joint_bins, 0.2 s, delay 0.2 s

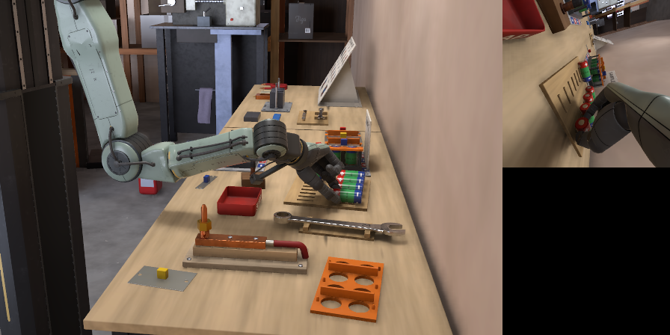R joints -7 8 100 49 -73 -105, 608 227 33, 62 24 -75, -18 97 16, 14, tips 20 33 149, 20 80 150, 8 53 89, -13 49 79. Torso joints 664. Base. Camera 916 -1054 513, -36 88 -31, 92 38 0

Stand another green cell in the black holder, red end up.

123 130 143 120 118 153 0 128 129 128 128 127 129 128 128 125 128 128 127 128 128 128 128
